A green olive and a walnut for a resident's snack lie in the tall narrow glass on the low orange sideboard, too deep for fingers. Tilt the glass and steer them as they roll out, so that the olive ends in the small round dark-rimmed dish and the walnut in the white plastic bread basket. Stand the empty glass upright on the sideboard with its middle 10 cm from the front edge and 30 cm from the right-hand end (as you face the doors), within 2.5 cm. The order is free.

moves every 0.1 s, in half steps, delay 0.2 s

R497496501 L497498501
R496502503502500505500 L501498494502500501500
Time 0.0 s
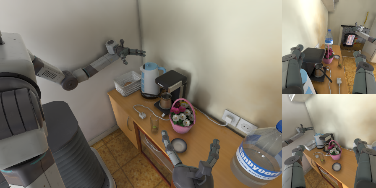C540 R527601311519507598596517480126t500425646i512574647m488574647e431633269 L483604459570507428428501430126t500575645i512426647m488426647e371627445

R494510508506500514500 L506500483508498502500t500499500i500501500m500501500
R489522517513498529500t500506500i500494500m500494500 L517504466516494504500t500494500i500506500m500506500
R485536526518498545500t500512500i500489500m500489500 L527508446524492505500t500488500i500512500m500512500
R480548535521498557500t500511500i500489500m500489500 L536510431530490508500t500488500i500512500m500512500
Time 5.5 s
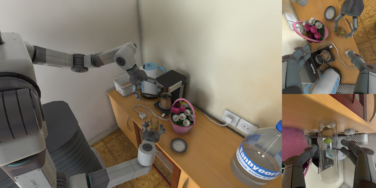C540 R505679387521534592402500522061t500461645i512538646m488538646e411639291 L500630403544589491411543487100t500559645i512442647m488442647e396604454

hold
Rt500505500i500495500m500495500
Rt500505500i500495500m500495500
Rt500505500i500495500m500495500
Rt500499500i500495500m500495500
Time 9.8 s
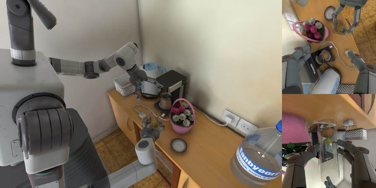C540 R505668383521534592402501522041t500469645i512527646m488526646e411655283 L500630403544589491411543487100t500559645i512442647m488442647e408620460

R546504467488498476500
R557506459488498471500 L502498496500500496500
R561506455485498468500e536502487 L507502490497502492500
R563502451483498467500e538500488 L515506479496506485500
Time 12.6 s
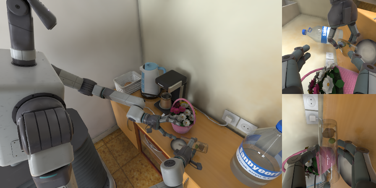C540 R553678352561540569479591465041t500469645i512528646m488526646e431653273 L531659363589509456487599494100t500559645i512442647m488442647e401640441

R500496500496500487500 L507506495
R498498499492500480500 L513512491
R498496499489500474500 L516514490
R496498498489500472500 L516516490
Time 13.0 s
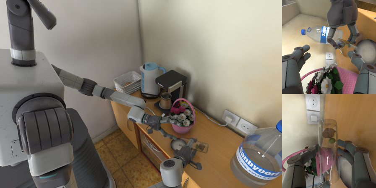C540 R553678352564537568486592463041t500469645i512528646m488526646e429654273 L533661362589509456487599494100t500559645i512442647m488442647e402639439

R496498500489500472500 L513514491
R496496500491500478500 L507510495
R496494503494500481500 L502506496
R497492501495500484500 L500502500
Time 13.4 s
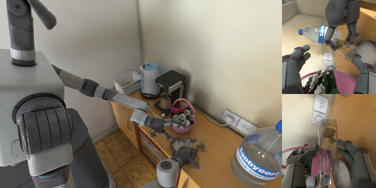C540 R553679351570529565503590456041t500469645i512528646m488526646e425655276 L536665360589509455487599494100t500559645i512442647m488442647e405638436

R497490501496500487500
R498488499496500489500 L497496501
R496488500496500489500
R496488500495500488500
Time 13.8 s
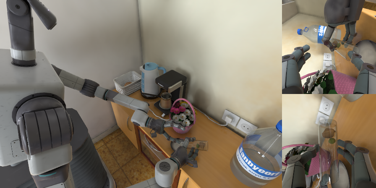C540 R553677351572525564512587453041t500469645i512528646m488526646e422656280 L536666360589509456487599494100t500559645i512442647m488442647e406638436

R495488502495502488500
R496488503496500489500
R496488503496500489500
R497490501496500491500
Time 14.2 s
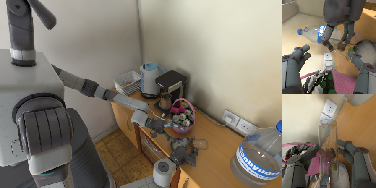C540 R552676352574521563519585450041t500469645i512528646m488526646e420657284 L536666360589509456487599494100t500559645i512442647m488442647e406638436

R496492498497500492500
hold
R497496501
hold
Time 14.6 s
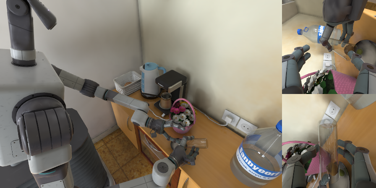C540 R552675352575518563523583449041t500469645i512528646m488526646e418657287 L536666360589509456487599494100t500559645i512442647m488442647e406638436

hold
hold
R500496500502500505500 L498494499
R500496500504500511500 L498490499
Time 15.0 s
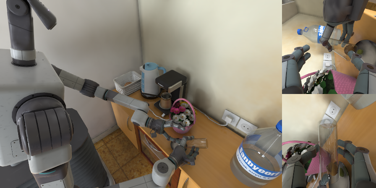C540 R552675352575518563523583449041t500469645i512528646m488526646e418657287 L536666360589509456487599494100t500559645i512442647m488442647e406638436

R501496498507500517500 L498486499
R501498498511500523500e534488455 L497484501
R501500498511500530500 L497482501
R501500498512500533500 L497480501
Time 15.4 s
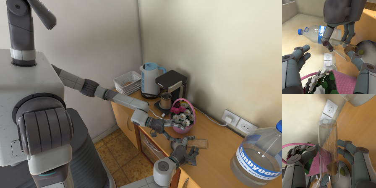C540 R553675352573524564513587453041t500469645i512528646m488526646e422655279 L536664360589509456487599494100t500559645i512442647m488442647e406638436

R501500498514500534500 L497480501
R498500499513500536500 L496478503
R497498501513500536500e529498492 L493478510498498499500
R496498500512500533500 L486480518494496499500
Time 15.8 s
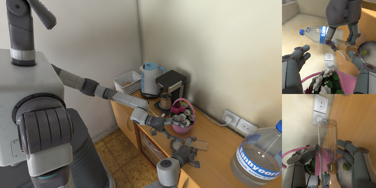C540 R553677351566535567491592461041t500469645i512528646m488526646e430652271 L536660360589509456487599494100t500559645i512442647m488442647e406638437

R492498503512498529500 L475482537486490497500
R486494506511496526500 L468482555480484495500
R470490514507494522500 L457486572476480495500
R455482522505490516500 L451486583474478494500
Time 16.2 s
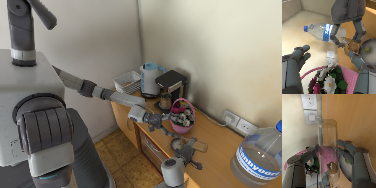C540 R551677352556542571471590469041t500469645i512528646m488526646e433652270 L532657368592504461489598485100t500559645i512442647m488442647e396644438

R437478531503486508500 L449488588472476493500
R426474536502484505500 L451488587471476492500
R421472541501482503500e478494491 L452486586470476494500
R418470542501482503500 L449486588470474494500
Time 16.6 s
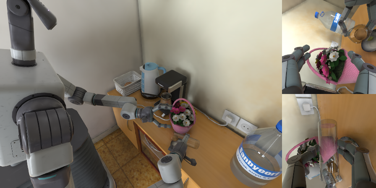C540 R539674358546545576466589468041t500469645i512528646m488526646e431650266 L522655385597494477497594465100t500559645i512442647m488442647e377654434

R416470543501482503500 L449484588470474494500
R417470541501480503500 L449488588471474492500
R418470542501480503500 L451486587471476492500
R418472542501482503500 L450488585471476492500e449508463
